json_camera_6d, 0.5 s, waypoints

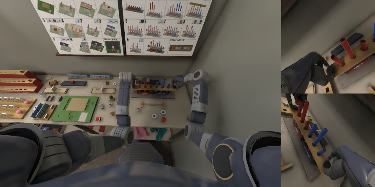R 270 -55 746, -1 56 83, -48 -73 49, 10, tips 12 28 124, 16 64 126, 7 44 67, -10 40 59, -21 40 53. L -60 -65 752, -1 56 83, -6 83 -56, 10, tips 20 -29 124, 15 -64 125, 6 -44 67, -10 -40 59, -21 -39 54. Base. Camera 700, 0 -56 -83
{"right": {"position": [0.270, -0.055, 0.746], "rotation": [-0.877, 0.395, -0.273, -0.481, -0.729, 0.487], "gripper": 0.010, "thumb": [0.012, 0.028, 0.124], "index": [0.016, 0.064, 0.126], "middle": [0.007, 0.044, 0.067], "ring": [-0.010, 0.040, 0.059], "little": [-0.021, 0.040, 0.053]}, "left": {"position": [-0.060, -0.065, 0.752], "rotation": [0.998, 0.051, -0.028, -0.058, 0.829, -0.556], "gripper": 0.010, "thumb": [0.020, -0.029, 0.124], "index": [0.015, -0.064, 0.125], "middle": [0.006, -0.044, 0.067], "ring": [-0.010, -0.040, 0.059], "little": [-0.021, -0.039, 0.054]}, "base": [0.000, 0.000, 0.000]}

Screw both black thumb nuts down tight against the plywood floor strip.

{"right": {"position": [0.271, -0.054, 0.746], "rotation": [-0.919, 0.328, -0.219, -0.394, -0.762, 0.514], "gripper": 0.000, "thumb": [0.021, 0.060, 0.111], "index": [0.021, 0.031, 0.110], "middle": [0.007, 0.045, 0.063], "ring": [-0.011, 0.042, 0.056], "little": [-0.021, 0.041, 0.051]}, "left": {"position": [-0.058, -0.065, 0.752], "rotation": [0.988, 0.126, -0.088, -0.154, 0.820, -0.551], "gripper": 0.000, "thumb": [0.016, -0.059, 0.111], "index": [0.021, -0.036, 0.112], "middle": [0.006, -0.045, 0.063], "ring": [-0.010, -0.040, 0.058], "little": [-0.021, -0.040, 0.052]}, "base": [0.000, 0.000, 0.000]}
